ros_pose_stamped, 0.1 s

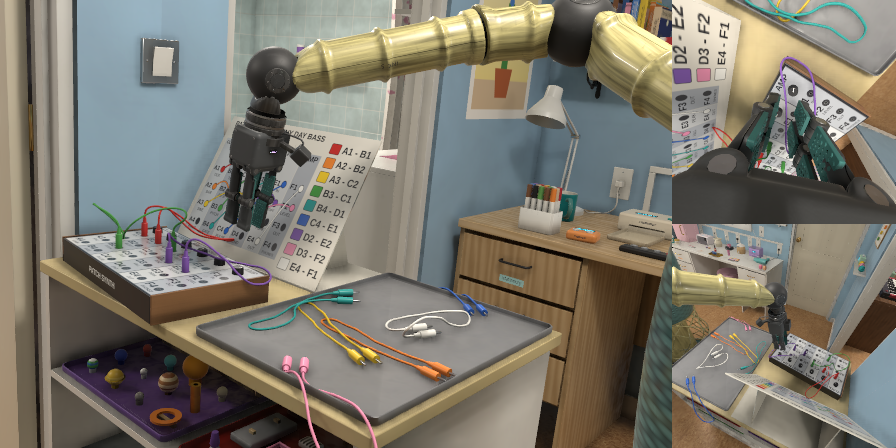R 860 17 965, 20 4 -98, -19 98 0, 22. Base. Camera -20 678 1217, 69 -68 -23, -69 -72 8
pose: {position: {x: 0.8598, y: 0.0174, z: 0.9650}, orientation: {x: -0.094, y: 0.991, z: 0.009, w: 0.100}}
gripper: {position: 0.0220}
base: {forward: 0.0000, left: 0.0000, turn_left: 0.000}

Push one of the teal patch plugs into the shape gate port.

pose: {position: {x: 0.8467, y: -0.0008, z: 0.9601}, orientation: {x: 0.067, y: 0.985, z: -0.010, w: 0.157}}
base: {forward: 0.0000, left: 0.0000, turn_left: -0.001}
